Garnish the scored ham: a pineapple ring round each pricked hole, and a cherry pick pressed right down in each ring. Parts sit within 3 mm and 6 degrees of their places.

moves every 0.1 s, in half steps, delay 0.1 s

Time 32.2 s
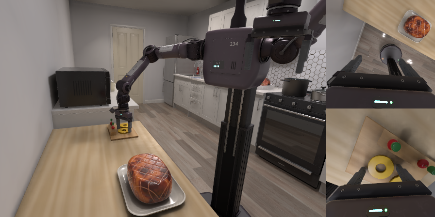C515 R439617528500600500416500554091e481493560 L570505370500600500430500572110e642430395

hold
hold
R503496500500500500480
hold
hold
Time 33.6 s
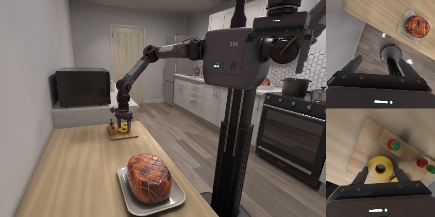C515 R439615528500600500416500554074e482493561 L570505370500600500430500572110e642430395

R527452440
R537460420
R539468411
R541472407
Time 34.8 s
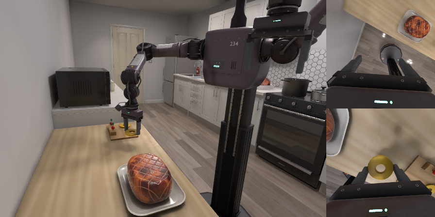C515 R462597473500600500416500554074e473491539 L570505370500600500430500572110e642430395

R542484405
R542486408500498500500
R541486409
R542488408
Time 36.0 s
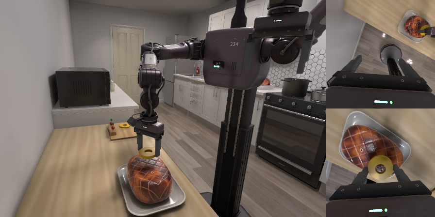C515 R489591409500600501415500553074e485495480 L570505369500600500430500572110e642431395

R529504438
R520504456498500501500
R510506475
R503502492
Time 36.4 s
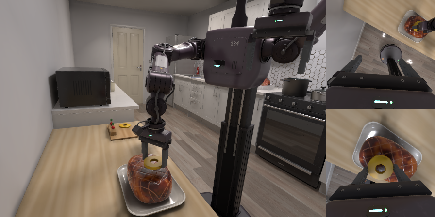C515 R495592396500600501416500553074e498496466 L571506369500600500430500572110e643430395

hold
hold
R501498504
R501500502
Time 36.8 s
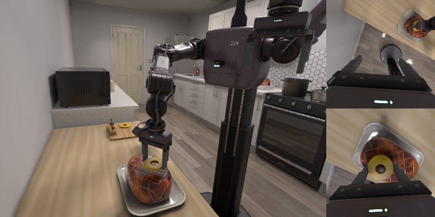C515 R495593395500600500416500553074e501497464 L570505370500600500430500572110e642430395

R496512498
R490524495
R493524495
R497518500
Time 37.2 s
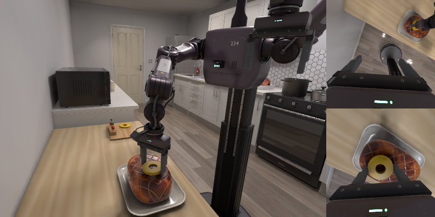C515 R494597393500600501416500554074e504499462 L571505369500600500430500572110e643430395

R498510504
R501504507500500500517
hold
hold
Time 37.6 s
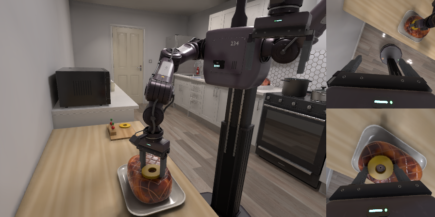C515 R493599393500600500416500554074e508502460 L571505370500600500430500572110e643430395

hold
hold
hold
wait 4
R499498508
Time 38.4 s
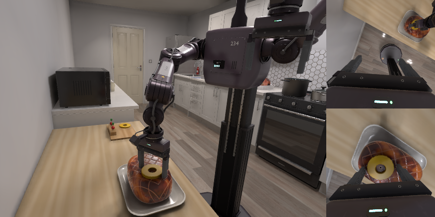C515 R493599393500600501416500554091e508502460 L571505369500600500430500572110e642430395

R499498511
hold
hold
hold
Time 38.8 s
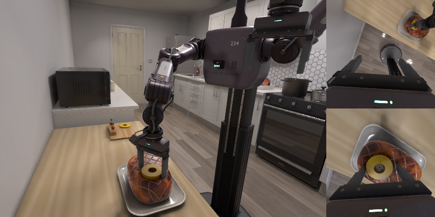C515 R493599393500600501416500554091e506501461 L570505370500600500430500572110e642430395

hold
R502476506
R499458511
R486460541
R476472576
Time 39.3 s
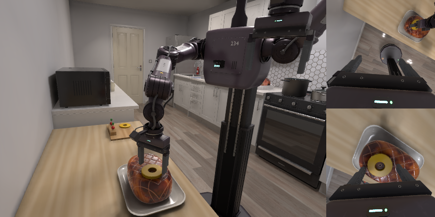C515 R493595394500600500416500553091e503499463 L571505369500600500430500572110e643430395

R466484595e416478583
R462496606
R464504608
R467506605
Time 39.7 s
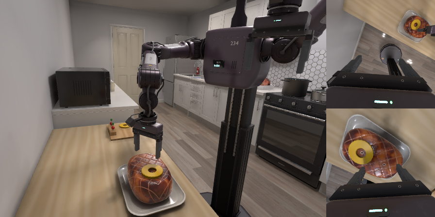C515 R486591413499600500416500554091e484494482 L570505370500600500430500572110e642430395

R465508604
R464508605
R464510605e475492590
R464510605e482490589
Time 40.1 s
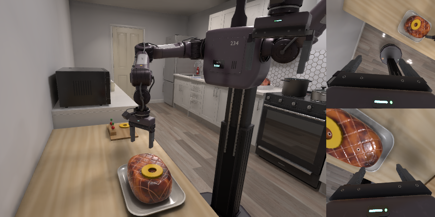C515 R478593436500600500416500554091e474494504 L571505369500600500430500572110e643430395

R463510604e489494591
R463512604e496498590
R464512605500500500500e502496588
R465514604e508494586
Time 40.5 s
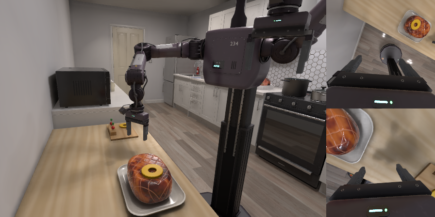C515 R469595459500600500416500554091e471492525 L570505370500600500430500572110e642430395

R464514602e513496579
R464514602e517496575
R464514602e522494574
R465514604
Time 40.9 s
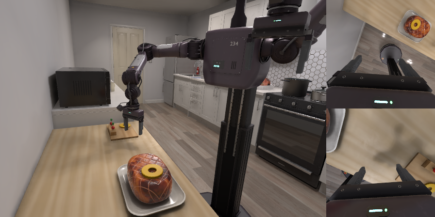C515 R461599482500600500416500553091e474491545 L570505370500600500430500572110e642430395

R464514602
R464514602
R464516602
R466516601
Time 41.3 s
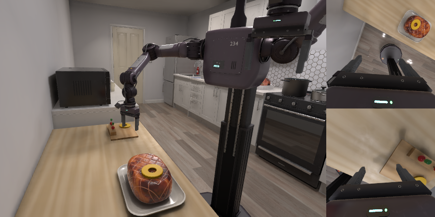C515 R453602505500600500415500553091e481490560 L570505370500600500430500572110e642430395

R466516601
R466518601
R466518601
R467520600
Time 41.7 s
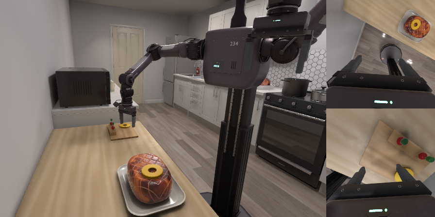C515 R445607528500600500415500553091e487490568 L570505370500600500430500572110e642430395

R471518589
R475516575
R482512553
R489508533
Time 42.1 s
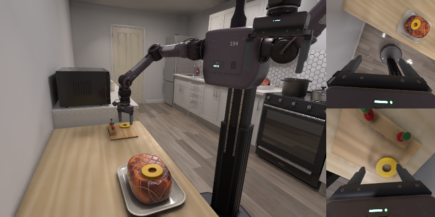C515 R437611548500600500416500554091e488491570 L570505370500600500430500572110e642430395

R496502517
hold
hold
hold
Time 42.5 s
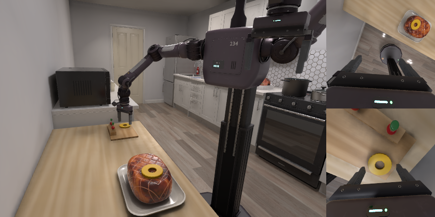C515 R436613553500600500416500553091e488491570 L570505370500600500430500572110e642430395

hold
R505498496
R505498493
hold
R503498497
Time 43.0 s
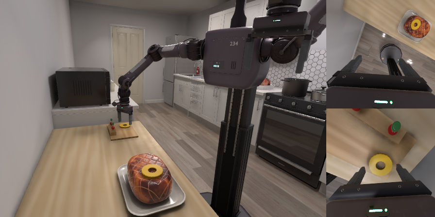C515 R436613552500600500416500554091e488491570 L570505370500600500430500572110e642430395

hold
hold
R501512502
R501524502
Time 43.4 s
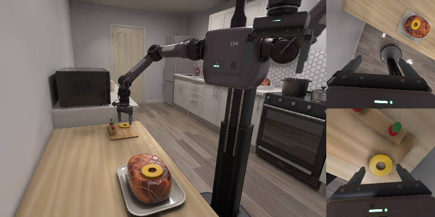C515 R436613552500600500416500554091e488491570 L570505370500600500430500572110e642430395

R503524500
R503516500
R503508500
R503500500
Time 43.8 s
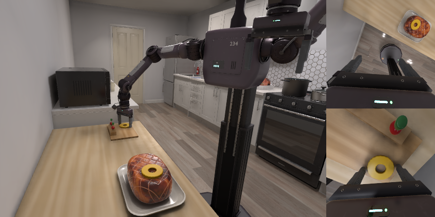C515 R436618552500600500416500554091e486493567 L570505370500600500430500572110e642430395

hold
R502496499500500500480
hold
hold
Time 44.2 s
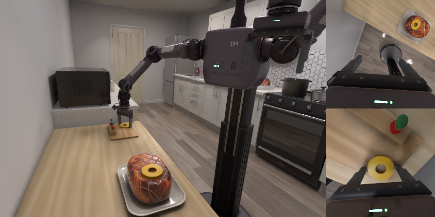C515 R436618552500600500416500554091e486493567 L570505370500600500430500572110e642430395

hold
hold
hold
hold
hold
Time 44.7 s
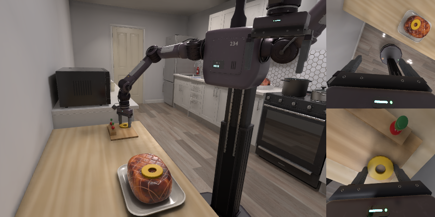C515 R436618552500600500416500554075e486493567 L570505370500600500430500572110e642430395

R513490473
R526482441
R533476419500498500500
R535474409500496500500
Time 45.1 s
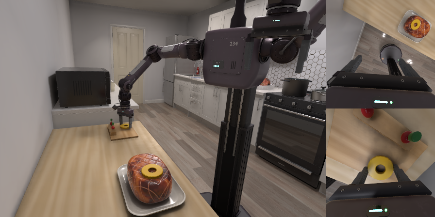C515 R439616543500600500416500553074e486492567 L570505370500600500430500572110e642430395

R537474405500496500500
R538474404500496500500
R538474404500496500500e481500472
R540474405499494498500e476500463
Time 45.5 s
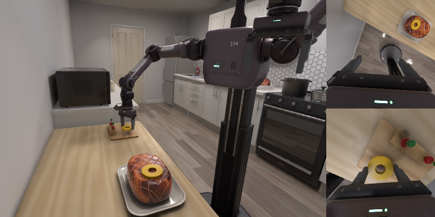C515 R447611522500600500414500551074e485492566 L570505370500600500430500572110e642430395

R537474405499494498500e476500460
R538476404500496500500e474506451
R538476404500496500500e474502448
R540476405500494500500
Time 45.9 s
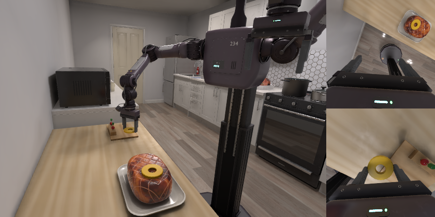C515 R455605500500600500412500547074e480492557 L570505370500600500430500572110e642430395

R538476406500494500500
R538476404500496500500
R538476404500496500500
R538478406500494500500
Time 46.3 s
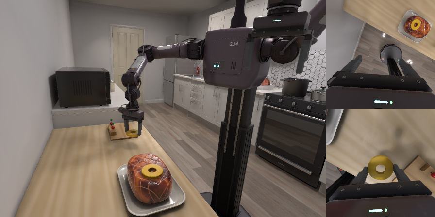C515 R463600479500600500410500544074e474493544 L570505370500600500430500572110e642430395

R537480405e488500418
R538480404499496498500e491498407
R538480404500496500500
R538482406498496501500
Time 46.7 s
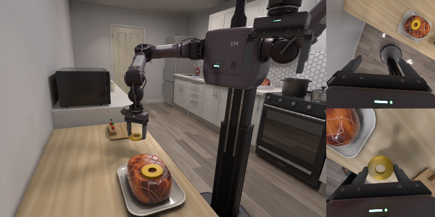C515 R471596457501600500409500541074e471494526 L570506370500600500430500572110e642430395

R537482405498496501500
R537484405500496500500
R538486406
R538490406e533504403
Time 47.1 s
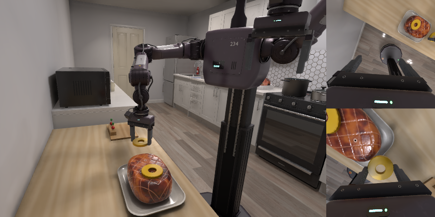C515 R479593435500600500408500538074e474495506 L570505370500600500430500572110e642430395

R533496419e534500417
R526500432
R519502455
R512502474
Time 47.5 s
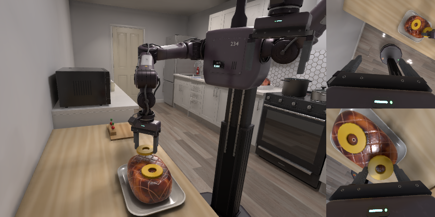C515 R485592418500600500408500538074e480496488 L571506369500600500430500572110e643430395

R505502490
hold
hold
hold
